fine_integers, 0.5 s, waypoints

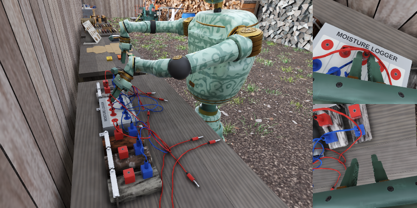R 489 -332 210, 17 -2 -98, -1 -100 1, 28. L 614 6 123, 63 14 -76, 21 -98 -1, 12. Base. Camera 671 848 578, -29 -81 -51, -94 33 0
48895,-33160,21038,31152,-112,2700,2841,61394,591,12265,-28586,-2952,-10534,1248,0,0,0

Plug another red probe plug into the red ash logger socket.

48893,-33154,21039,31151,-112,2700,2841,61424,618,10477,-28584,-2938,-10544,0,1,6,1
